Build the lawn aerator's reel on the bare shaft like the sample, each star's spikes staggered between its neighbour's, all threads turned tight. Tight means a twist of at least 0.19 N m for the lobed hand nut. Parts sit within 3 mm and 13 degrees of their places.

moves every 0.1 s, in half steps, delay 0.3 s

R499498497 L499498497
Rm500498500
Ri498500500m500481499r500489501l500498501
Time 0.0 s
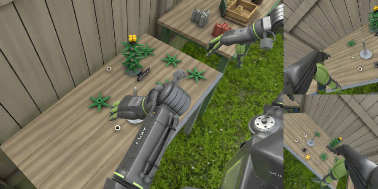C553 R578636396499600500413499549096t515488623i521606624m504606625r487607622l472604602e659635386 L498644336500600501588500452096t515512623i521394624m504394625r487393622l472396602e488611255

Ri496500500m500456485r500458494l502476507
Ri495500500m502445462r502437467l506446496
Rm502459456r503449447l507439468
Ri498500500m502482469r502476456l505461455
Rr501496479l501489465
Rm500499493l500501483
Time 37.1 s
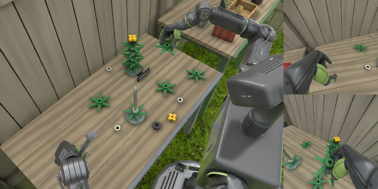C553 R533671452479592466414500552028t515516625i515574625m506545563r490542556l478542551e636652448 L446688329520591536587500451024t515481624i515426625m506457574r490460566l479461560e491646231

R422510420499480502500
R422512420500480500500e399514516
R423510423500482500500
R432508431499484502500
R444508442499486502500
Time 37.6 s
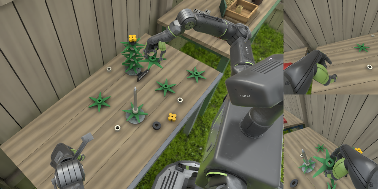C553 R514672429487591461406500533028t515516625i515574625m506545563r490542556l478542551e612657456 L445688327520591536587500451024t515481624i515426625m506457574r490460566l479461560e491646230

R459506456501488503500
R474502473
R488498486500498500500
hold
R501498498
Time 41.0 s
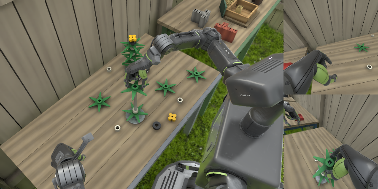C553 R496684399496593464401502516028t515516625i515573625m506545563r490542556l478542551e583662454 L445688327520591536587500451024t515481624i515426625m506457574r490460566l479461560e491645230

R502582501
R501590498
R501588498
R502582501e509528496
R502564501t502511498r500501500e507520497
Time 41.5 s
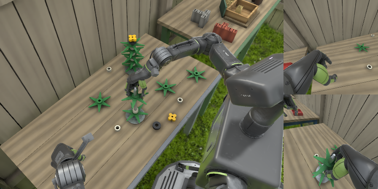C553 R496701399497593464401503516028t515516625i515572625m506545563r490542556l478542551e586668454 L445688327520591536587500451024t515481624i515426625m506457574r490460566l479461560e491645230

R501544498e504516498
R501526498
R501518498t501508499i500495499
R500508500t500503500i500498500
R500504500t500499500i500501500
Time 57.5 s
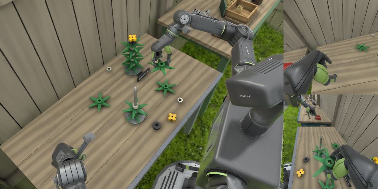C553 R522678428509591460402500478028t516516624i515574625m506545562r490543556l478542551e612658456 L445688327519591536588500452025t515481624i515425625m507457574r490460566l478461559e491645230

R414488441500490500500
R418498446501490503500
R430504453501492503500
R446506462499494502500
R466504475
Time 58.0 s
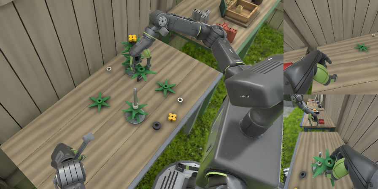C553 R498674413513591461405500469028t516516624i515574625m506545562r490543556l478542551e583659455 L445688327519591536588500452025t515481624i515425625m507457574r490460566l478461559e491646230

R481502486
R492500493502500501500
hold
hold
hold
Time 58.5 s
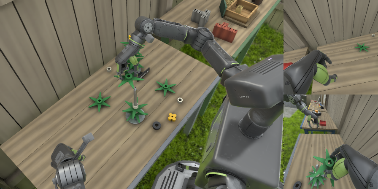C553 R489675407514591462406500466028t516516624i515574625m506545562r490543556l478542551e573660452 L445688327519591536588500452025t515481624i515425625m507457574r490460566l478461559e492646230

hold
R503496502
R505496503 L504498500
hold
hold
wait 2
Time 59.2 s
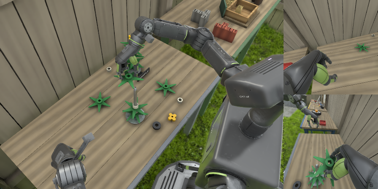C553 R489675407514591462406500466028t516516624i515574625m506545562r490543556l478542551e573660452 L445688327519591536588500452025t515481624i515425625m507457574r490460566l478461559e492646230

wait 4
R508498491
R516500482502498501500
R528502470503498502500
R533502461504500500500
R528504466504500500500e517496506
R521508477e510494503
R511514490502500501500 Le499496502
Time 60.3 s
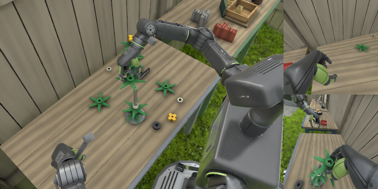C553 R492676404513592463406500465028t516516624i515574625m506545562r490543556l478542551e575660452 L445688327519591536588500452025t515481624i515425625m507457574r490460566l478461559e492646230

R505520496
R501518498
R502524501
R502524501
R503532499
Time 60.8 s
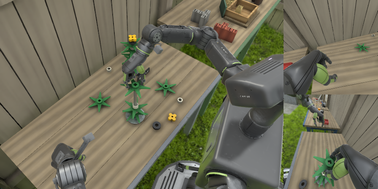C553 R496679398513593465406500465028t516516624i515574625m506545562r490543556l478542551e578659453 L445687327519591536588501452025t515481624i515425625m507457574r490460566l478461559e492645230

R503550499
R501568498
R503578499
R503578499
R501562498
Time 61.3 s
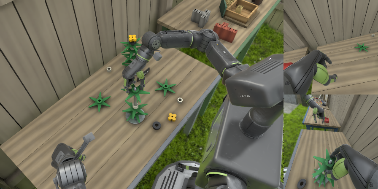C553 R496689399513593466406500465028t516516624i515574625m506545562r490543556l478542551e580664454 L445688327519591536588500452025t515481624i515425625m507457574r490460566l478461559e492645230

R503544499
R503528499
R501518498t501508499i500493499
R501508498t500502500i500498500
R503502499t500499500i500501500
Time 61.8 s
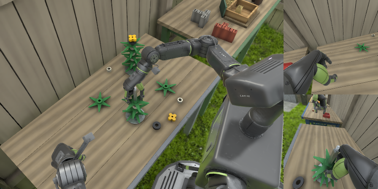C553 R496708399513593466406500465028t516516625i515574625m506545562r490543556l478542551e582671453 L445688327519591536588500452025t515481624i515425625m507457574r490460566l478461559e492645230

R502500501t500497500i500503500
Rt500495500i500505500
Rt500493500i500509500m500499505r500498503l501498502
Ri500507500m500499506r500497504l501497503
Rt500499500i500503500m500501507r500498506l500498505
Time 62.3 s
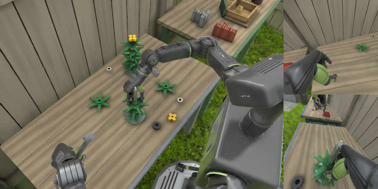C553 R496711399513593466406500465033t516513625i515577625m506545562r490543556l478542551e582672453 L445688327519591536588500452025t515481624i515425625m507457574r490460566l478461559e492645230

R501496498m500500506l500499504
R501488498m500500505r500500503
R502480501m500499504r500500502l501500502
R497468512r500500502l501500502
R492462528r500500502
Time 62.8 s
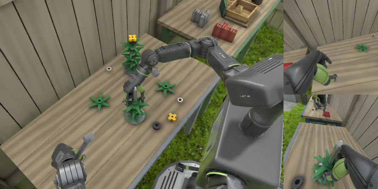C553 R496711399513593466406500465040t515509625i515583626m506544571r490540562l478539556e582672453 L445688327519591536588500452025t515481624i515425625m507457574r490460566l478461559e492645230

R484460553r500500502l500500502
R479458574
R483448581
R490442578
R494446567
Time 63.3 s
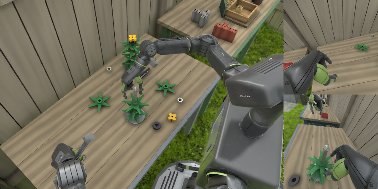C553 R493701410513593466406500465039t515510625i515583626m506543574r490540566l478539559e581669453 L445688327519591536588500452025t515481624i515425625m507457574r490460566l478461559e492645230

R497454552
R497468536
R499480521
R501490510
hold
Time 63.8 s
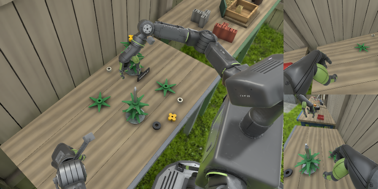C553 R490689425513593465406500465039t515510625i515583626m506543574r490540566l478539560e579665453 L445688327519591536588500452025t515481624i515425625m507457574r490460566l478461559e492645230

hold
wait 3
R501500498
hold
hold
R501498498
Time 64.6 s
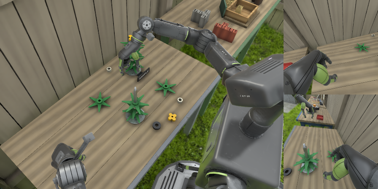C553 R490688427513593466406500465039t515510625i515583626m506543574r490540566l478539560e578664453 L445688327519591536588500452025t515481624i515425625m507457574r490460566l478461559e492645230

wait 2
B500501495
B501503487
B501505477
B502507468
B502509459
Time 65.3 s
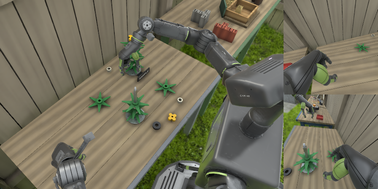C553 R491688428513593465406500466039t515510625i515583626m506543574r490540566l478539560e579664453 L445688329520591535587500451025t515481624i515425625m507457574r490460566l478461559e491645230

B503511450
B503512443
B503513436
B504515430
B504516426
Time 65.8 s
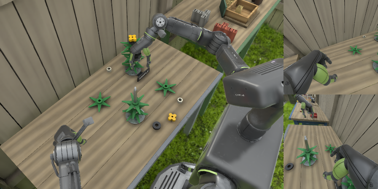C553 R507688438507593464402500483039t515510625i515583626m506543574r490540566l478539560e598664448 L444688348525591532578500437025t515481624i515425625m507457574r490460566l478461559e473645244

B505516423
B505516421
B505517419
B504517419
B505517419
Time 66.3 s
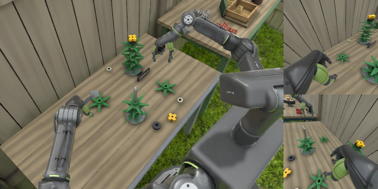C553 R532688449497593463400500508039t515510625i515583626m506543574r490540566l478539560e620664437 L450688377532591524559500420025t515481624i515425625m507457574r490460566l478461559e453645266

B505517422
B504516426
B503515431
B504514435
B504512442
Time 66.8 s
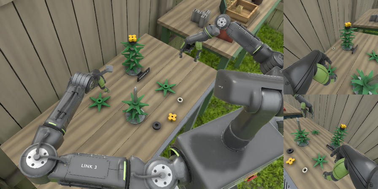C553 R568688452486593466408500539039t515510625i515583626m506543574r490540566l478539560e650664410 L467688411539591512530500405025t515481624i515425625m507457574r490460566l478461559e434645308

B503510449
B502509457
B501508466
B501505475
B501503484
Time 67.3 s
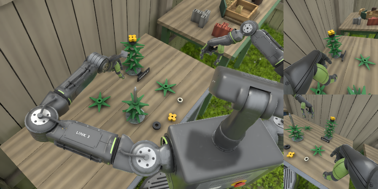C553 R590688449479593469418500557039t515510625i515583626m506543574r490540566l478539560e661664393 L483688428540591505511500401025t515481624i515425625m507457574r490460566l478461559e430645332

hold
hold
hold
hold
R494502497500502500500 L496502502500498500500
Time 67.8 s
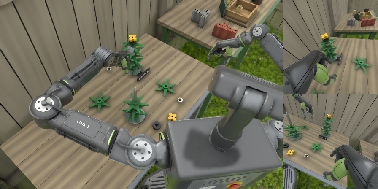C553 R597688446477593471422500562039t515510625i515583626m506543574r490540566l478539560e665664385 L489688433540591502504500400025t515481624i515425625m507457574r490460566l478461559e429645343

R483508498500504500500 L489508510500496500500
R468520499500508500500 L482518523500492500500
R453528497500512500500 L475528533500488500500
R437540496499518503500 L464538543500486500500
R425548494499520503500 L455546553500482500500
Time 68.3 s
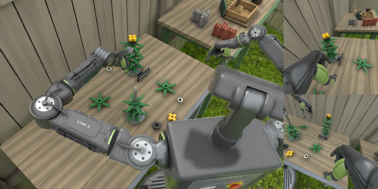C553 R595689446477593471423500564039t515510625i515583626m506543574r490540566l478539560e665664385 L487689435540591503507500400025t515481624i515425625m507457574r490460566l478461559e430645343

R418552493500522500500 L450550560501480502500
R416552494500524500500 L451552562503478501500
R416554494499524503500e465520520 L452552563502478499500e525514543
R416556494499524503500e460520523 L450552564500478500500
R416556494501524502500 L450552564501478502500
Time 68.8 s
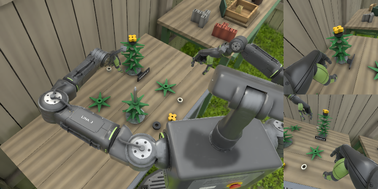C553 R573703446471593476437500578039t515510625i515583626m506543574r490540566l478539560e659671389 L474703451540591510524500403025t515481624i515425625m507457574r490460566l478461559e433650352

R416554494501524502500 L451554562501478502500
R419552495499522503500 L453550561501478502500
R423552495498520501500 L457548556501478502500
R440548497500518500500 L467546544501484502500
R457544495501514502500 L476540533503488501500
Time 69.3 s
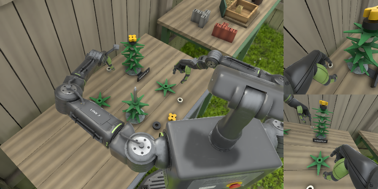C553 R552717445465592481453500588039t515510625i515583626m506543574r490540566l478539560e649676394 L462716467537591516541499409025t515481624i515425625m507457574r490460566l478461559e440655362

R476532497501508502500 L489528517
R492518497 L496518505500496500500
R499508498 L500506500
hold
L504496498
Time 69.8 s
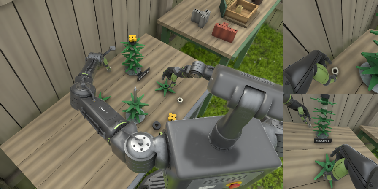C553 R539729445462591485464500593039t515510625i515583626m506543574r490540566l478539560e636685396 L454727477535591521551500414025t515481624i515425625m507457574r490460566l478461559e449664371

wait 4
R504496500
L504494498
hold
hold
hold
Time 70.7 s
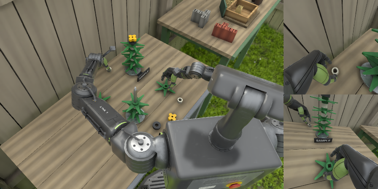C553 R539730445462591485464500593039t515510625i515583626m506543574r490540566l478539560e636685396 L454728477535591521552500414025t515481624i515425625m507457574r490460566l478461559e450665372

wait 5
L508502498501500502500
L511510499
L511518499
L508522498
L506522499
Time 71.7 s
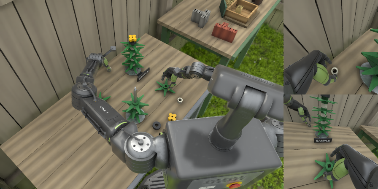C553 R539730445462591485464500593039t515510625i515583626m506543574r490540566l478539560e636685396 L455729477535591521552500414025t515481624i515425625m507457574r490460566l478461559e450665372

L502520499e514510509
L501512497t500495500i500505500m500500499l501500499
L501506497t500497500i500503500m499500500l501500500
Lt500496500i500504500
Lt499500500i499500500m500500501
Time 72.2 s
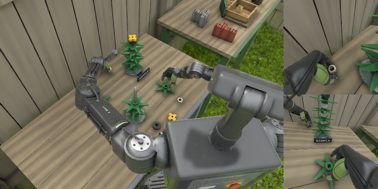C553 R539730445462591485464500593039t515510625i515583626m506543574r490540566l478539560e636685396 L456735478535591521552500414023t515480624i515426625m507457574r490460566l478461559e452668374

Lt500496500i500505500
R502498499
Lt500496500i500505500
Lt499496500i500506500
Lt499496500i500506500
Li500507500
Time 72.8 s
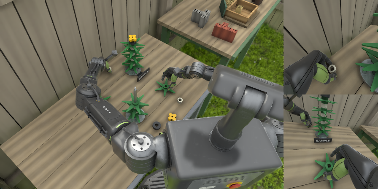C553 R539730445462591485464500593039t515510625i515583626m506543574r490540566l478539560e636685396 L456735478534591521552501414016t516475624i515430626m506457574r490460566l479461559e453668374

Lt500499500i500504499
Lt501494498i501508497m500500498r500500499l500500499
Lt501490497i501511496m500500497r500500497l500500497
Lm500500497l501500497
Lm500500497r500500497
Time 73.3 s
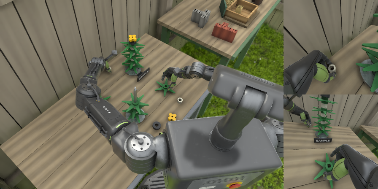C553 R539730445462591485464500593039t515510625i515583626m506543574r490540566l478539560e636685396 L456735478534591522552501414012t515473625i515434626m506457574r490460566l479461559e453668374

Lm500500497r500500497l501499497
Lm500500497
Lm500500497r500500497
Lm500500497r500499497l500500498
hold
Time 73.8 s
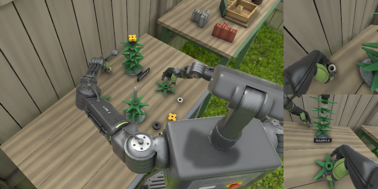C553 R539730445462591485464500593039t515510625i515583626m506543574r490540566l478539560e636685396 L456735478534591521552500414011t515472624i515435625m507457569r490460561l479461555e453668374

L503492496m500500497r500499497l500499498
L503482496
L502464499t500491498i501508498m500499497r500499498l500499499
L504452495500502500500t500495499i501505499m500499499r500498499
L512444476500510500500i501504499m500499501r500499501l500500501
